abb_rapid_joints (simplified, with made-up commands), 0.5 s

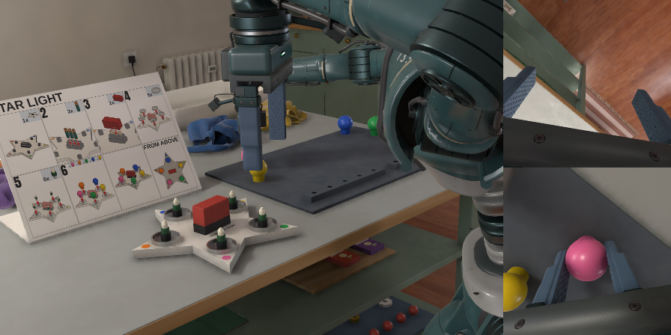R joints 69 55 -70 53 -101 85 -18, 529 -511 38, 0 0 -100, 25 -97 0, 40. L joints 10 114 23 127 -50 100 -137, 268 318 329, 0 0 -100, 0 100 0, 110. Torso joints 414. Base. Camera 71 1070 562, 26 -91 -32, -96 -26 -5
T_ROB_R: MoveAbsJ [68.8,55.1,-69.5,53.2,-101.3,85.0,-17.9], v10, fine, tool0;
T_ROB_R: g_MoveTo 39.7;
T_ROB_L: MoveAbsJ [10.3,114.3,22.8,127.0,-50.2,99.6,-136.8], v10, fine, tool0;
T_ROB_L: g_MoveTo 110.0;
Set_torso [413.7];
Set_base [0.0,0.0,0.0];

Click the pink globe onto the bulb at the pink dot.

T_ROB_R: MoveAbsJ [74.6,57.6,-68.0,60.6,-100.2,94.1,-13.1], v150, fine, tool0;
T_ROB_R: g_MoveTo 29.8;
Set_base [-0.1,0.0,0.0];
